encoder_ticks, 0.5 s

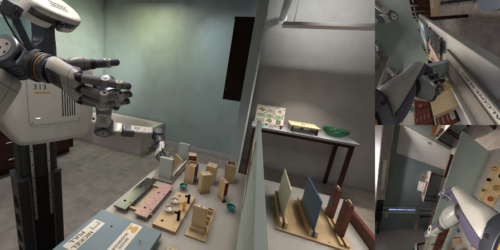R joints 53 18 -27 137 27 -89 146, 499 -18 566, 44 89 12, 83 -35 -43, 96, tips 15 -12 123, 21 106 124, 4 106 125, -13 107 122, -28 104 102. L joints -43 17 61 95 107 -82 -159, 202 543 74, 79 20 -58, -23 97 2, 4, tips 15 -35 124, 24 -55 125, 7 -54 125, -10 -43 56, -22 -41 51. Torso joints 803. Base. Camera 878 -285 579, -55 80 -24, 80 59 11
2655,2248,1737,3611,2360,1033,3705,96,15,-12,123,21,106,124,4,106,125,-13,107,122,-28,104,102,1560,2242,2743,3124,3261,1114,235,4,15,-35,124,24,-55,125,7,-54,125,-10,-43,56,-22,-41,51,803,0,0,2048

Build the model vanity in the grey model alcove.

2655,2248,1737,3611,2360,1033,3705,96,15,-12,123,21,106,124,4,106,125,-13,107,122,-28,104,102,1577,2243,2735,3090,3269,1106,211,0,14,-44,121,23,-52,124,6,-48,122,-11,-43,56,-21,-41,52,803,0,0,2048
